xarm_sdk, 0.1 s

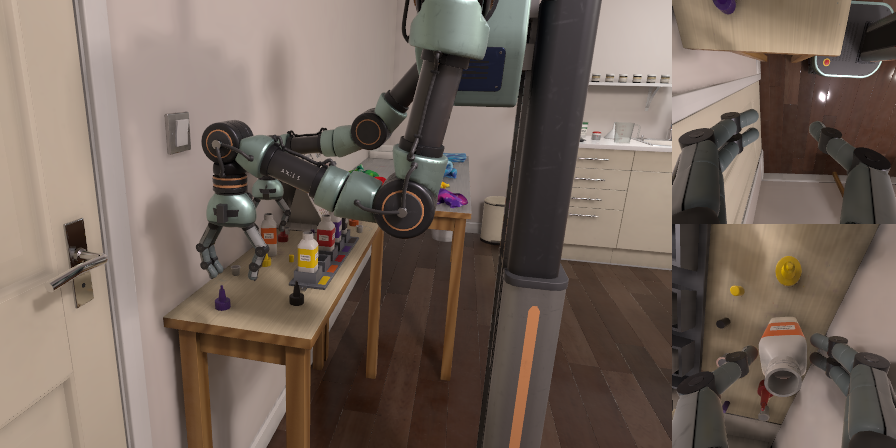R 578 -311 86, 0 0 -100, 93 36 0, 57, tips 0 -38 145, 12 37 147, -12 37 146. L 429 226 173, 0 0 -100, -100 1 0, 56, tips 0 37 145, 12 -36 147, -12 -36 147. Base. Camera 49 991 513, 23 -93 -28, -97 -25 2
right.set_servo_cartesian([577.5, -310.5, 86.1, -179.8, -0.1, 111.0])
right.set_gripper_position(387)
right.move_thumb(0.0, -37.9, 145.3)
right.move_index(11.5, 36.6, 146.6)
right.move_middle(-11.5, 36.6, 146.4)
left.set_servo_cartesian([429.2, 226.2, 173.1, 180.0, 0.1, -90.5])
left.set_gripper_position(376)
left.move_thumb(0.0, 37.0, 145.1)
left.move_index(11.5, -35.9, 146.6)
left.move_middle(-11.5, -35.9, 146.6)
base.move(0.0, 0.0, 0.0)

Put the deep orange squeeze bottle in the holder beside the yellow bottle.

right.set_servo_cartesian([577.4, -310.6, 85.3, -179.8, -0.1, 110.9])
right.set_gripper_position(328)
right.move_thumb(0.0, -32.9, 145.3)
right.move_index(11.5, 31.6, 146.6)
right.move_middle(-11.5, 31.6, 146.4)
left.set_servo_cartesian([429.1, 226.2, 173.2, 179.9, 0.1, -90.5])
left.set_gripper_position(379)
left.move_thumb(0.0, 37.6, 145.1)
left.move_index(11.5, -35.8, 146.6)
left.move_middle(-11.5, -35.8, 146.6)
base.move(0.0, 0.2, 0.0)
